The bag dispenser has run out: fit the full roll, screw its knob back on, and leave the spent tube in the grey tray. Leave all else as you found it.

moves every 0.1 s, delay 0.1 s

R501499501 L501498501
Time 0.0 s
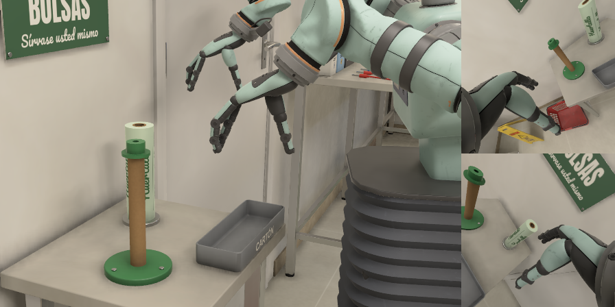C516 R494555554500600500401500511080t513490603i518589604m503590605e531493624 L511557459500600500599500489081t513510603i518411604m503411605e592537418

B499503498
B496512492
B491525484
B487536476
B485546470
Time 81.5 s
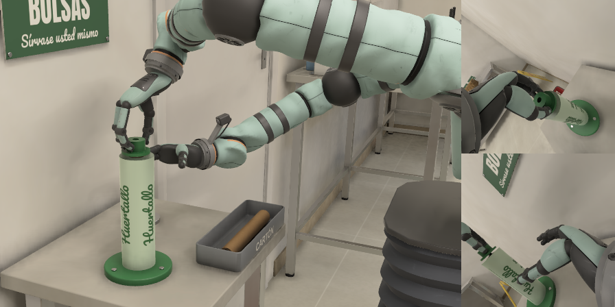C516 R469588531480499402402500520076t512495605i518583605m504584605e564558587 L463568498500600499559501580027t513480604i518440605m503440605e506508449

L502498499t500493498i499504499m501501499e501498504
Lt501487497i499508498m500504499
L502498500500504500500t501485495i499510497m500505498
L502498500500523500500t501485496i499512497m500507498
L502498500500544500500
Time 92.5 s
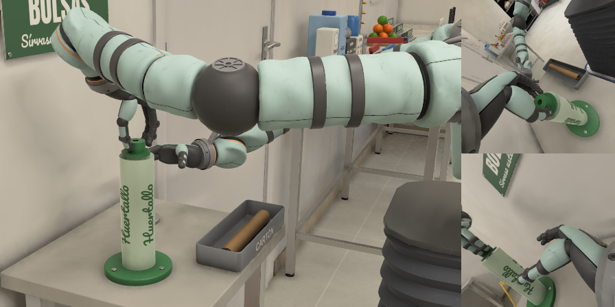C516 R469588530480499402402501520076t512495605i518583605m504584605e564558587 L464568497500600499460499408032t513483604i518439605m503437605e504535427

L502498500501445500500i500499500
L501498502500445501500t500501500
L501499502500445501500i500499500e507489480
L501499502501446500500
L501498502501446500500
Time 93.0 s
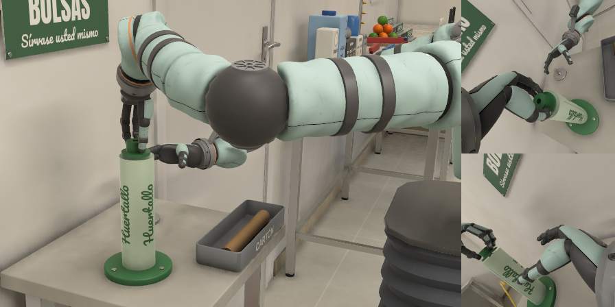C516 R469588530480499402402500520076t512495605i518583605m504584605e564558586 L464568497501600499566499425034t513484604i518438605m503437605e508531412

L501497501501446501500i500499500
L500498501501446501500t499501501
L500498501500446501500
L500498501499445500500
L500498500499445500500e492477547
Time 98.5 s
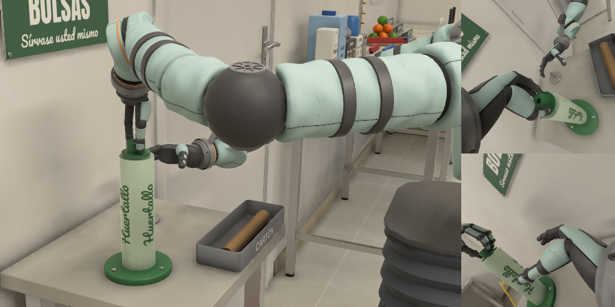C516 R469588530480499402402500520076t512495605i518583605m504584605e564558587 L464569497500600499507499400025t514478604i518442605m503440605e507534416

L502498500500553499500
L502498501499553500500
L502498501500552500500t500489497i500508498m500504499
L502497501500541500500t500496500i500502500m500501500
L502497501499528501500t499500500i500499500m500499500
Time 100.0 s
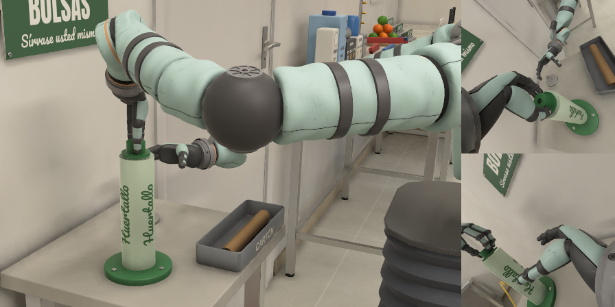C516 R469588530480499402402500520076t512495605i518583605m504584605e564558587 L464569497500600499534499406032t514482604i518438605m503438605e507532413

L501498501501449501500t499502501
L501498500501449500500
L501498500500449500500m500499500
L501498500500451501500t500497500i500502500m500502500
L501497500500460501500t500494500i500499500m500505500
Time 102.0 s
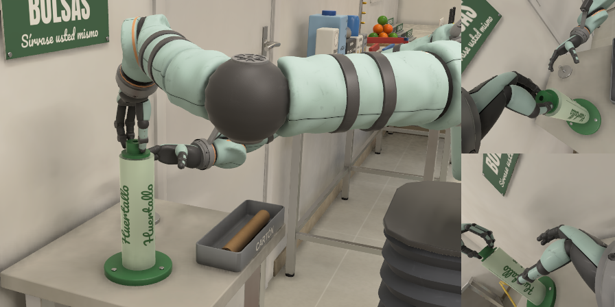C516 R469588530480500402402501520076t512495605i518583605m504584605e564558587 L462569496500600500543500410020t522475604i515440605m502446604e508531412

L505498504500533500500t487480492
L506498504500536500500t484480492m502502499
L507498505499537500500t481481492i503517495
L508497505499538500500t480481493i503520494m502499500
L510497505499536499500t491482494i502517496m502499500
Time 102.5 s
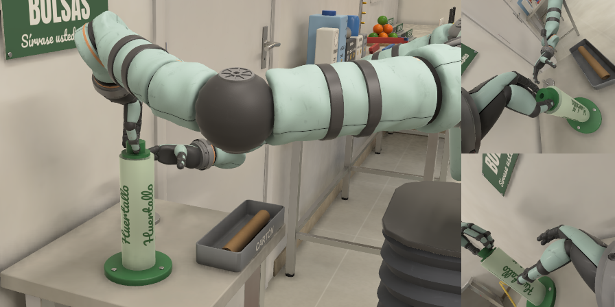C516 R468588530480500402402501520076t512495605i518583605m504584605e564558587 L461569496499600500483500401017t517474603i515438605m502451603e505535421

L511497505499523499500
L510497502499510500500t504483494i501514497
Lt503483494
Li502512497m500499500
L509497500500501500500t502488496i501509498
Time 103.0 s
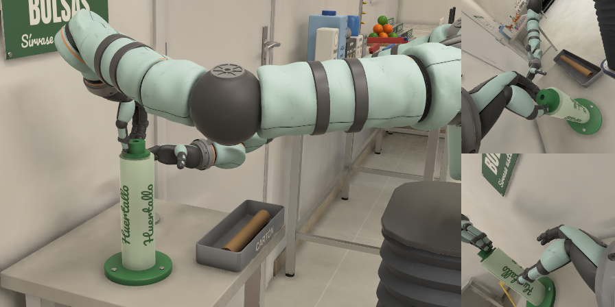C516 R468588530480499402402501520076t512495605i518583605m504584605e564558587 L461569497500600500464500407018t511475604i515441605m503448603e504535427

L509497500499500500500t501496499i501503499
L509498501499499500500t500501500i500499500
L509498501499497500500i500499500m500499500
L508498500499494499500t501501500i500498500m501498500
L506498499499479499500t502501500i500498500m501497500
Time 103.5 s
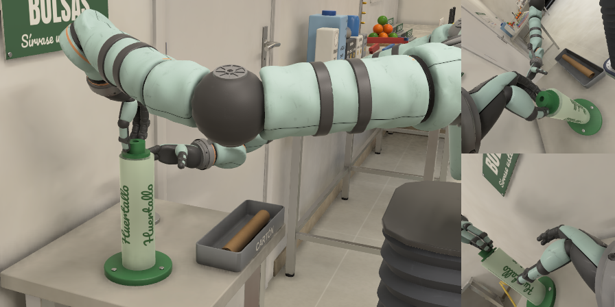C516 R469588530480499402402501520076t512495605i518583605m504584605e564558587 L462569497500600500471500404024t509479604i515439605m502447603e504535425

L506498499499462500500t502505500i500495500m500493500
L505498499500454500500t504505500i501497500m501491501
L504499500500453500500t503504500i502499500m501491501
L502500501500453500500i502502500m501494501
L501499501500455500500t500497500m500501501
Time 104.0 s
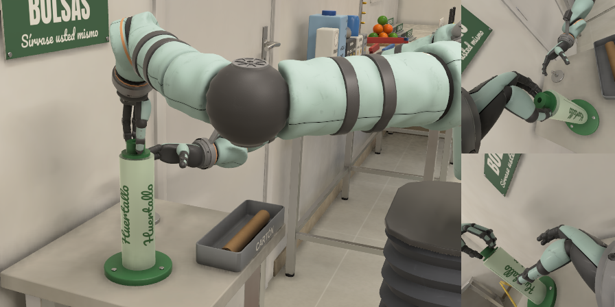C516 R469588530480499402402500520076t512495605i518583605m504584605e564558587 L464569497500600499549499413036t513485604i517436605m503435605e508530412

L501498501500463500500t500495500i501505500m500504500
L501498500500474501500m500504500
L502498500501486501500t500496500i500505500m500505500
Li500499500m500504500
L501498500500499500500t500501500i500501500m500499500
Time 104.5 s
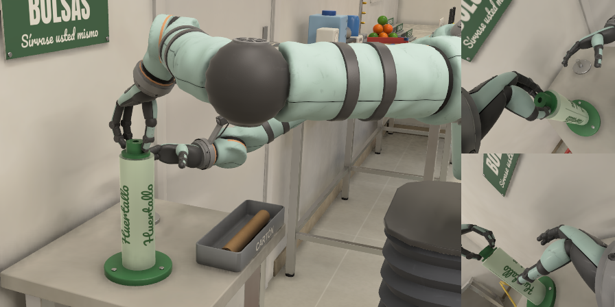C516 R469588530480499402402500520076t512495605i518583605m504584605e564558587 L463569497499600500580501440027t513480604i518439605m503441605e508526412

Lt501493498i500507498m500501499
Lt501485496i499512497m500504498
Lt501485496
Lt501485496m500504499
Lt502485496i500511497
L501498501t502484496
Li500512497m500504499
Lt502483495
Lt502481494i499513497m501505499
hold
L501498501500506500500t502479493i499514496
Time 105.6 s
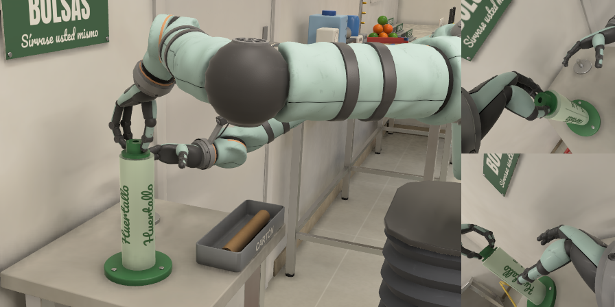C516 R469588530480499402402500520076t512495605i518583605m504584605e564558587 L463569497500600500580500440023t513478604i518442605m503442604e507526413

L501498501500517500500t503478492i499515495m500506498
L501498501500524500500
L502498501500526500500t500478492m500505498
L502498502500527500500i500516495
L503498503500527500500t495479493i501517495
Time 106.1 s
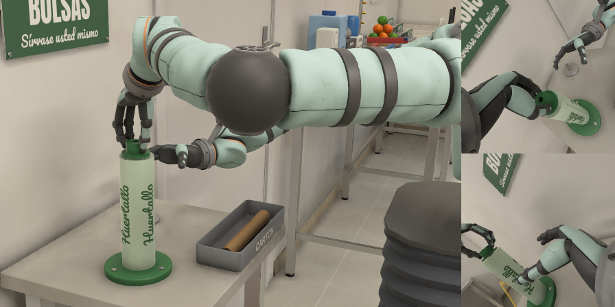C516 R469588530480500402402501520076t512495605i518583605m504584605e564558587 L463569497500600500555500416022t519477604i516441605m503444604e508529412

L504498502500527500500
L502498501500527500500t492479493i500515496
L500498500500527500500
L500498500500527500500t490480493i500513496
L500498501500521500500
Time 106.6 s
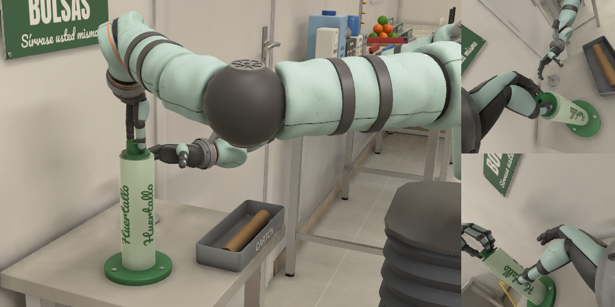C516 R469588530480499402402500520076t512495605i518583605m504584605e564558587 L463568497500600500508500400019t522475604i517443605m502444604e506534417

L501498501500511500500t485482493
Lt484482493i499511497
Lt485484494i499507498m501505499
L496498500499500500500i499506498
Lt487485494
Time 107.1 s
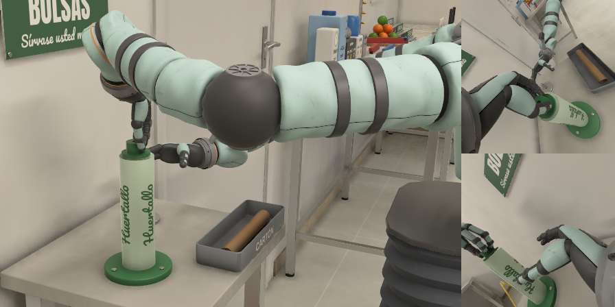C516 R469587530480499402402500520076t512495605i518583605m504584605e564558586 L464568497500600501494501400017t520475604i518447604m503443604e506534419

Lt487486494i500505498m501505498
L497498500500498500500t494493498i500503499m500502499
L497498500500496500500t500499500i500500501m499500500
L497498500499494500500t500501500i500499500m500499500
L498498499499493500500i500498500m500498500
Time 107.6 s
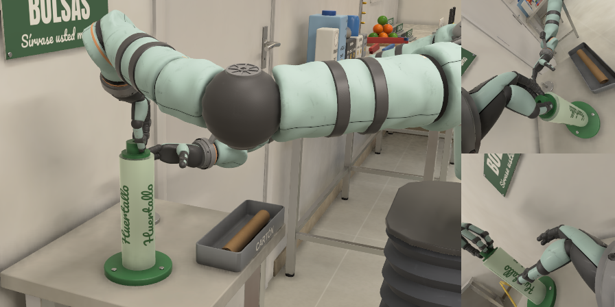C516 R469588530480499402402500520076t512495605i518583605m504584605e564558586 L464568498500600500497500400020t522477604i519446605m503443604e506534418

L499491499500494500500t497501500m500497500
L500478499t497502500i499498500m500497500
L505469492t494509500i499492500m500492500e501481495
L513467478t493515500i499485500m500487500
L520471465t494516501i500484501m500485501
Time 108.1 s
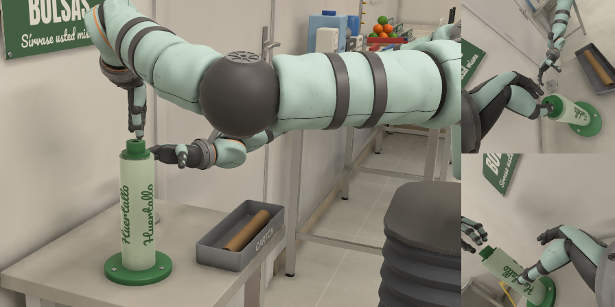C516 R469588531480499402402501520076t512495605i518583605m504584605e564558587 L465558493500600500504500400039t517486604i518435605m503434605e508527413

L524478457t496511500i500489500m500491500
L523484458m500496500
L519488466
L513492479t499501500
L506496491
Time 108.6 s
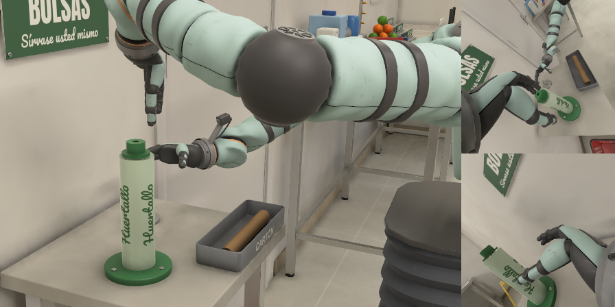C516 R469588530480499402402500520076t512495605i518583605m504584605e564558587 L475550474499600500504500400060t514497604i518425605m503425605e518521395

L502498499499500500500
L501499501
hold
hold
hold
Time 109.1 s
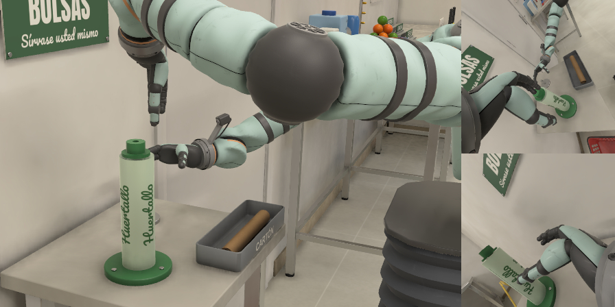C516 R469588530480499402402500520076t512495605i518583605m504584605e564558587 L475550474500600500504500400060t513497604i518425605m503425605e518521395

hold
hold
hold
hold
hold
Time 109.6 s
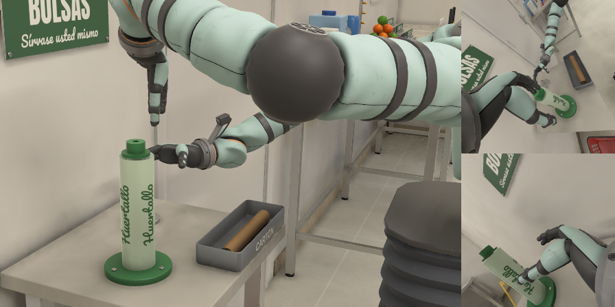C516 R469588530480499402402501520076t512495605i518583605m504584605e564558587 L475550474500600500504500400060t513497604i518425605m503425605e518521395

done
